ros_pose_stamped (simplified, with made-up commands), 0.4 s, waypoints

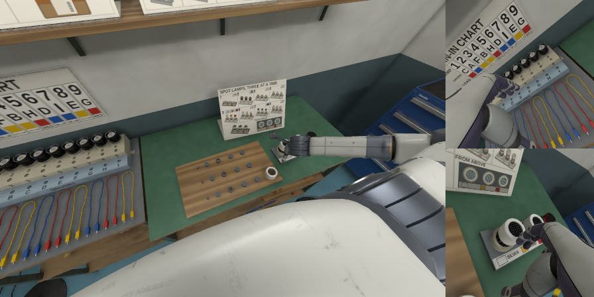R 376 -474 125, 0 -1 -100, 59 -81 1, 72, tips 15 3 125, 24 90 125, 6 91 125, -10 40 66, -21 39 60. L 412 470 401, 0 0 -100, -100 0 0, 96, tips 15 12 123, 21 -106 124, 4 -106 125, -13 -107 122, -28 -104 102. Base. Head -22 55. Camera 117 -27 745, 53 -21 -82, -37 -93 0
right_pose: {position: {x: 0.3759, y: -0.4744, z: 0.1247}, orientation: {x: 0.950, y: 0.311, z: 0.000, w: 0.006}}
right_gripper: {position: 0.0722}
right_thumb: {thumb_x: 0.0147, thumb_y: 0.0031, thumb_z: 0.1248}
right_index: {index_x: 0.0241, index_y: 0.0901, index_z: 0.1252}
right_middle: {middle_x: 0.0063, middle_y: 0.0906, middle_z: 0.1251}
right_ring: {ring_x: -0.0099, ring_y: 0.0405, ring_z: 0.0656}
right_little: {little_x: -0.0214, little_y: 0.0389, little_z: 0.0596}
left_pose: {position: {x: 0.4122, y: 0.4697, z: 0.4008}, orientation: {x: 0.707, y: -0.707, z: 0.000, w: 0.000}}
left_gripper: {position: 0.0960}
left_thumb: {thumb_x: 0.0150, thumb_y: 0.0120, thumb_z: 0.1231}
left_index: {index_x: 0.0211, index_y: -0.1057, index_z: 0.1242}
left_middle: {middle_x: 0.0040, middle_y: -0.1062, middle_z: 0.1253}
left_ring: {ring_x: -0.0126, ring_y: -0.1069, ring_z: 0.1215}
left_little: {little_x: -0.0282, little_y: -0.1044, little_z: 0.1022}
base: {forward: 0.0000, left: 0.0000, turn_left: 0.000}
head: {pan: -0.383, tilt: 0.960}

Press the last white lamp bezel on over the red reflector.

right_pose: {position: {x: 0.3411, y: -0.3947, z: 0.0906}, orientation: {x: 0.941, y: 0.338, z: 0.000, w: 0.002}}
right_gripper: {position: 0.0724}
right_index: {index_x: 0.0241, index_y: 0.0903, index_z: 0.1252}
right_ring: {ring_x: -0.0100, ring_y: 0.0406, ring_z: 0.0653}
right_little: {little_x: -0.0211, little_y: 0.0389, little_z: 0.0597}
left_pose: {position: {x: 0.4124, y: 0.4695, z: 0.4008}, orientation: {x: 0.707, y: -0.707, z: 0.000, w: 0.000}}
base: {forward: 0.0000, left: 0.0002, turn_left: 0.000}
head: {pan: -0.382, tilt: 0.959}
